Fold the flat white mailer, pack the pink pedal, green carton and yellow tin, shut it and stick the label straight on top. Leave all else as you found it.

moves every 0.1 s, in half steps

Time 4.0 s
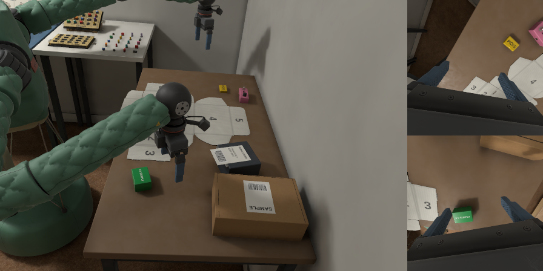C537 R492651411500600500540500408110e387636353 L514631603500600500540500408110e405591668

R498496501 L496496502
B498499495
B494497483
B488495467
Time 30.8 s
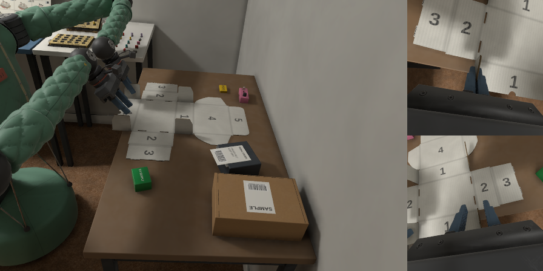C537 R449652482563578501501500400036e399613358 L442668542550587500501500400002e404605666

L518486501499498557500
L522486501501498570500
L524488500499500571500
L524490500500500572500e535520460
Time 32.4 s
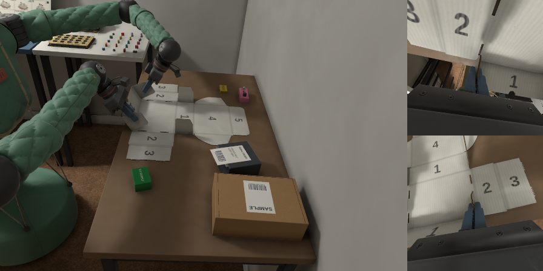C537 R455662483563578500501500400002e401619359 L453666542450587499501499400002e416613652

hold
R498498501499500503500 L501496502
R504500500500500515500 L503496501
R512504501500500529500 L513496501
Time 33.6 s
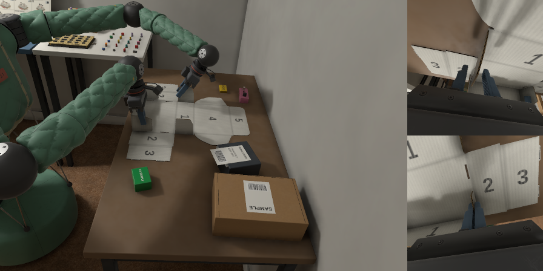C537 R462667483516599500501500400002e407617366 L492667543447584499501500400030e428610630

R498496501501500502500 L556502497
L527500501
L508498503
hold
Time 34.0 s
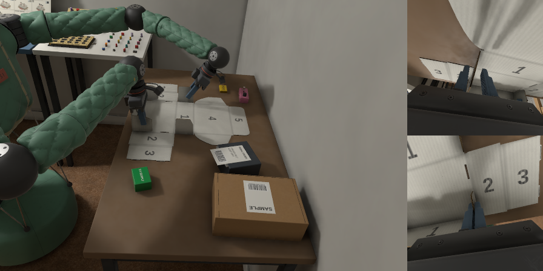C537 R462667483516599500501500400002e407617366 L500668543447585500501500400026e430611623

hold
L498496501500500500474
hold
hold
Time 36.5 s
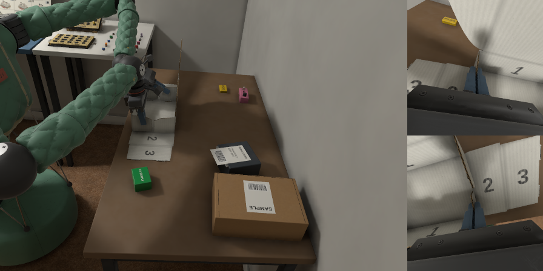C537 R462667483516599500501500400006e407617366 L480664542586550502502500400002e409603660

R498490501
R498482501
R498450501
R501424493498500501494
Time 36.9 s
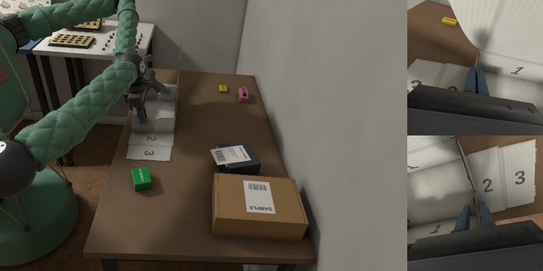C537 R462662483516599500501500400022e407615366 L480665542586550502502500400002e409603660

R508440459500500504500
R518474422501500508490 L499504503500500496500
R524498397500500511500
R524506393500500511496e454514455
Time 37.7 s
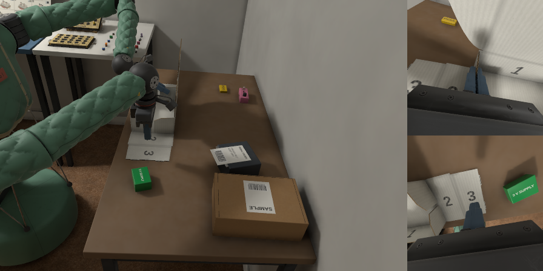C537 R471658447502600502502502400000e389617350 L480664542586550501501500400002e409603661

R511566447
R503576477
R499552494
hold
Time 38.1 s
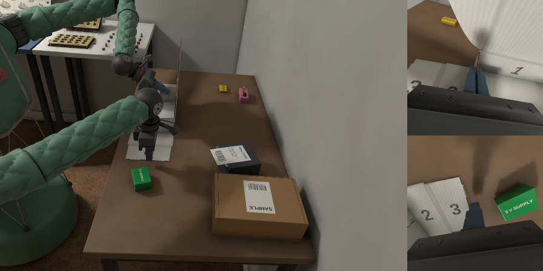C537 R472672439500600501501501400000e386622347 L480665542586550501501500400002e408603661

hold
R497496503
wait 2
R499496503
hold
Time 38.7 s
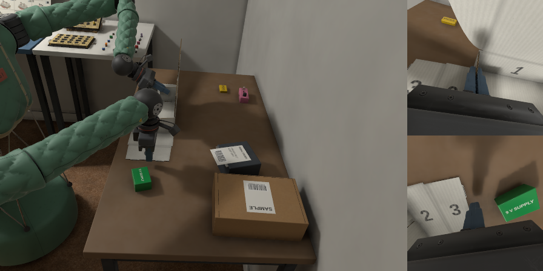C537 R472672439500600501501501400000e386622347 L480665542586550501501500400002e408603661

R499496503
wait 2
R496508502
R495520502
R495526502
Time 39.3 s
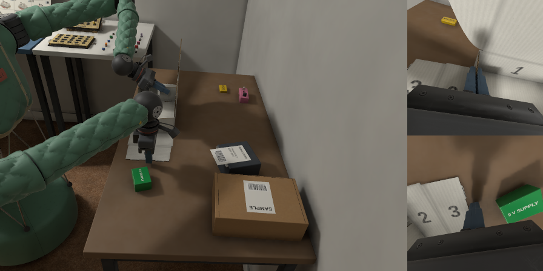C537 R472675439500600501501501400000e386623347 L480665542586550501501500400002e409603661

R496524506
R498514514
R497504523
R497504523
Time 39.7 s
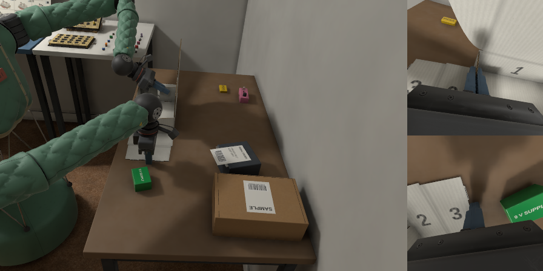C537 R472677441500600501501501400000e387624347 L480664542586550501501500400002e408603661

R497502517503500501500
R497488512506500499500e504498505 L501504502
R498470514510500498500e500496500
R497456519520500495500e490498493
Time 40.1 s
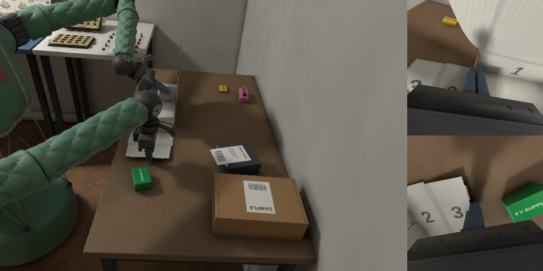C537 R472673443501600505501505400000e387623347 L480664543586550502502500400002e409602661

R498454525529498491500e481506487
R498452536533498485500e478504486
R498456549530498480510e480512485
R499458566528496474507e490512493
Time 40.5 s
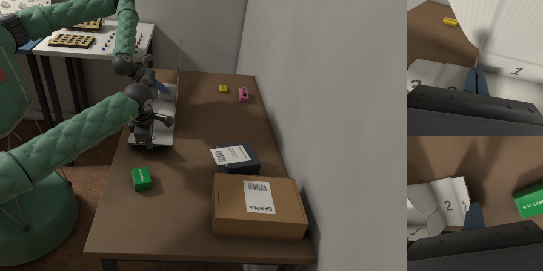C537 R472664450512596525504525403003e381623343 L480664543586550502502500400002e408603661

R499462577524494471520e500506500
R501454572516496471500e509502505
R502448563507498471540e519496513
R503454560502500475540
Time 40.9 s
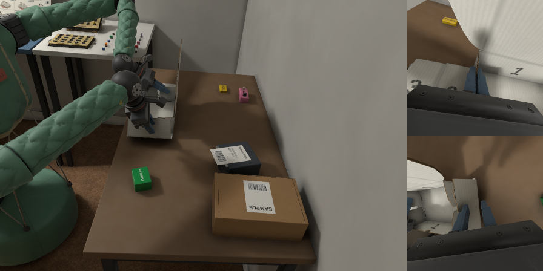C537 R472655464530589534513532406038e382623344 L480664543586550502502500400002e408603661

R503464565501500478540
R502484578499500483525
R499504586496502491500
R496524583488506497497e576494562
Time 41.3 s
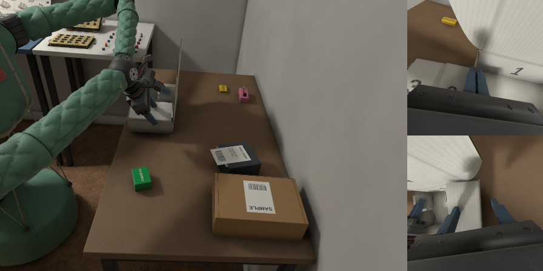C537 R473653480539586532514528405070e391622351 L480664542586550501501500400002e408603661

R494538569478510499486
R493554543471512500500
R493572523471512500492
R493576503474512501500e541514543
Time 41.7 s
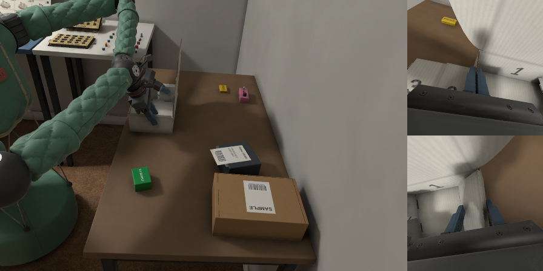C537 R472666488542590511506510401048e404621363 L480664542586550501501500400002e409603660

R493566490478510501487e528514529
R495540485485506500500e512508517
R496516486494502501482
R499502483
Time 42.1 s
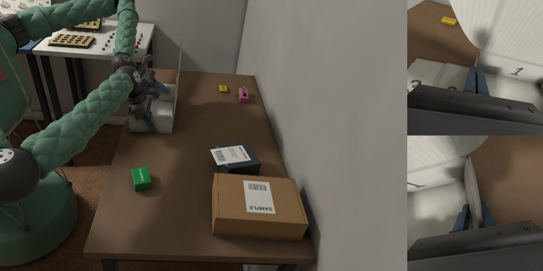C537 R471673485541591500501500400023e408622366 L480664542586550501501500400002e409603660

R499502483499500498490
R499500487501498497490
R499500492501498497491
R500500496
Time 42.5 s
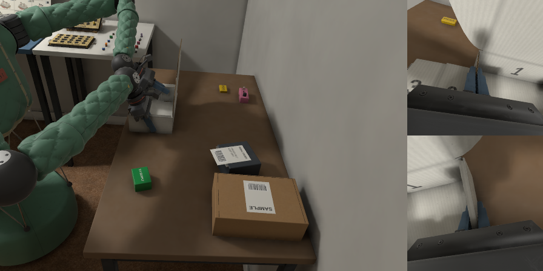C537 R471673484542591500501500400011e406622365 L480664542586550501501500400002e409603661

R499502498
R499510498
R499522498500498500497
R499532498
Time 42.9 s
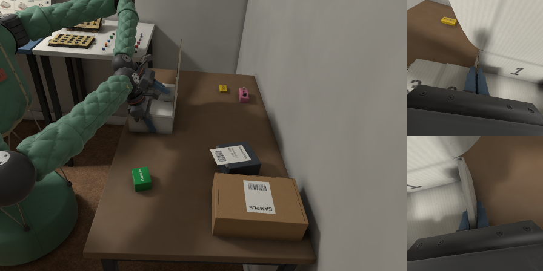C537 R471673484542591500501500400009e406622365 L480664542586550501501500400002e409603660

R499542498
R499542498
hold
hold
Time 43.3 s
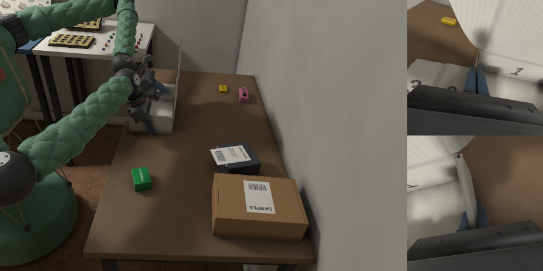C537 R471675484541591500500500400010e407623365 L480664542586550501501500400002e409603660

R502524499 L503502503500498496520
R502516499 L503500503
R502514499 L503496503
L502484504500498496511
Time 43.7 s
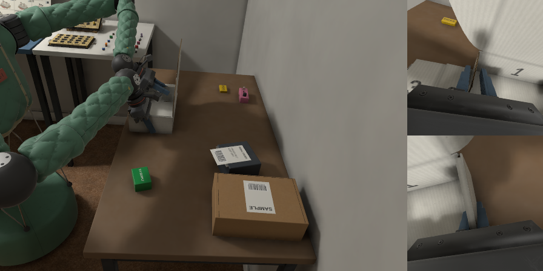C537 R471675484540592500500500400009e407623365 L480664542587550501501500400022e409603660

L499448507500498500500e492474506
L497418517501500508494e476448515
L491438548501500532500e454452540
L484484582499500555495e437474561
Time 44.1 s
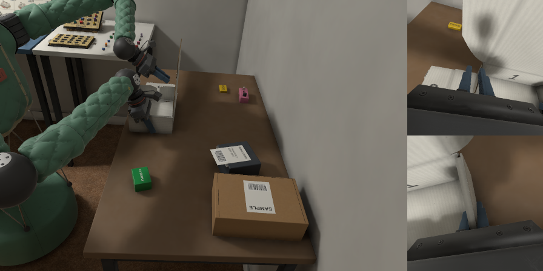C537 R471675484540592500501500400009e407623365 L479653547581558502502501400016e403595665

L481508599497500567500e436486564
L476512598498502569497e446494551
L475510597499502571500e460502538
L475510595499500571494e473510528
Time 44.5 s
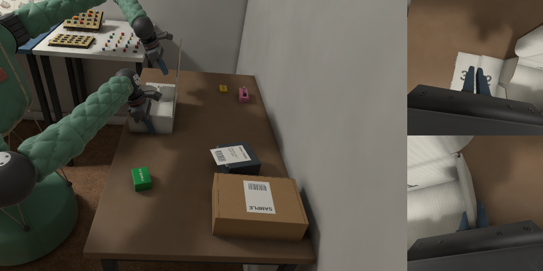C537 R471675484540592500501500400009e406623365 L474656570538593500500500400000e390593677

L475516590497500567500e484516518
L475530581498502560500e496524511
L483562560501502541500e508534503
L491584535501500522500e512538501
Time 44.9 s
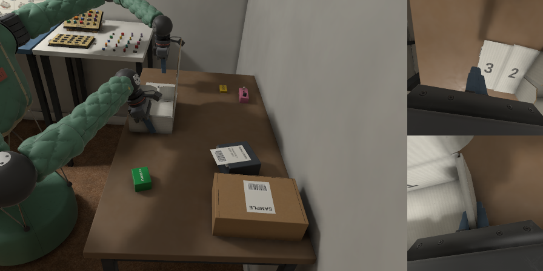C537 R471675484540592500501500400009e406623365 L470663585504600498500498400000e386597681

L496562511
L497520503501500502500
L497500499
hold
hold
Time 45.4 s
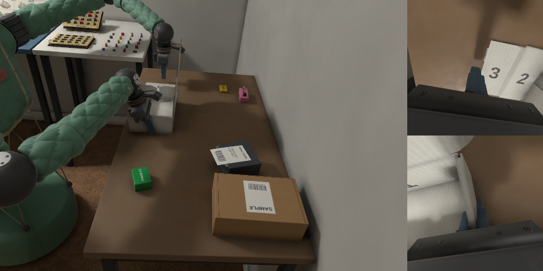C537 R471675484540592500501500400009e406623365 L470671587500600498500498400000e387600682

hold
L501498497
hold
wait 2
L497508497
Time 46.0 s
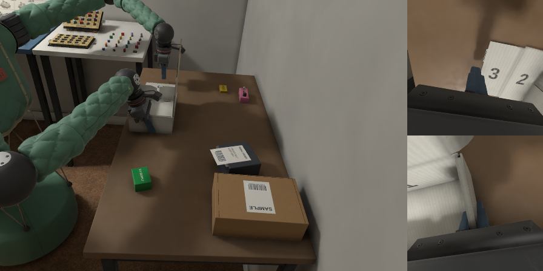C537 R471675484540592500501500400009e406623365 L470671586500600498500498400000e387600682

L495520498
L496528500
L497526499
L497516488
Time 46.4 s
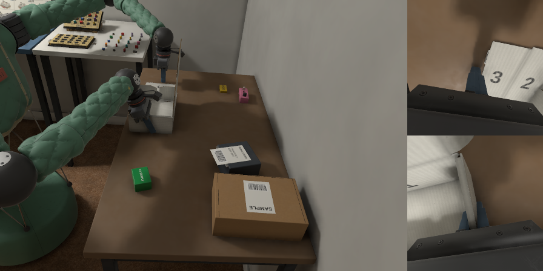C537 R471675484540592500501500400009e406623365 L469676586500600498500498400000e388603682

L496502477
L498502477
L500498485
L499484487496500500500e505496496
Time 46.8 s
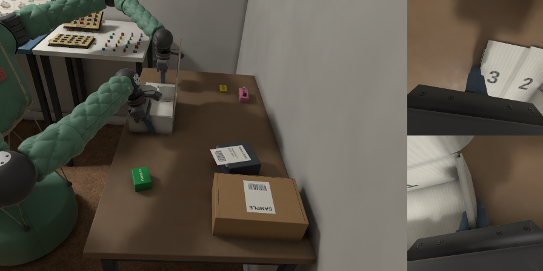C537 R471675484540592500501499400009e406623365 L469677584500600499500499400000e389603680

L498468486488500499500e496494502
L498456481480500494500
L497452475472500491500
L498452461467502486500
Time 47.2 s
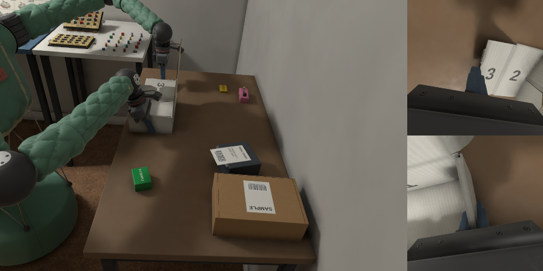C537 R471675484540592500501499400009e406623365 L469671583503600491500491400000e385602684

L498456451467504480510
L498460433471504474507
L499462424476504471520e500504500
L501454429485504472500
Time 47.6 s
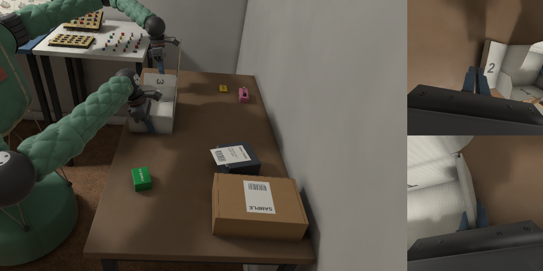C537 R471675483540592500501499400009e406623365 L469662572517594471495471404006e382604687

L502448436493502470540
L503456439497500475530
L504466437499500478529
L503484424502500484500e550484456
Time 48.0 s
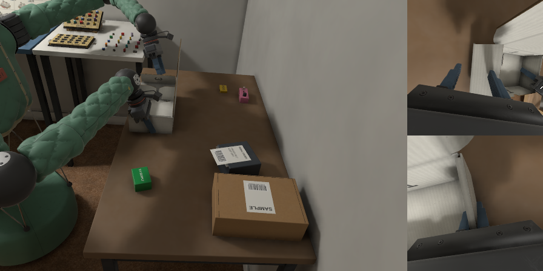C537 R471675484540592500501500400009e406623365 L470653559535587466488468406060e385600683

L499504415505498491497e563480441
L496522418514494496500e573478428
L492538433522490499486e574478421
L491556456527488501500e570484421
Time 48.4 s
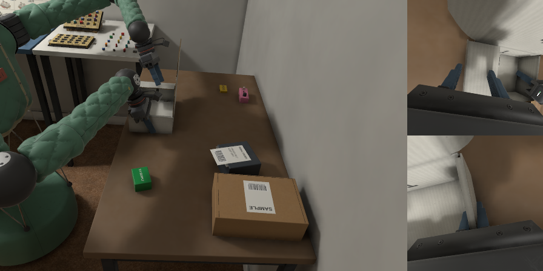C537 R471675484540592500501500400009e406623365 L471655542541587473489476404057e399595669

L492572477529488500492e560494429
L495574498526490499500e547506444
L495568509522490501487e536508458
L497540517513494501500
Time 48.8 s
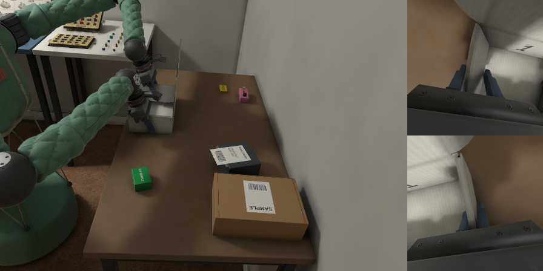C537 R471675484540592500501500400009e406623365 L469670539543590497499497400035e408593658

R503514501 L497520512505498502482
L499502518503498501500
L498500516
L499498512500502500490
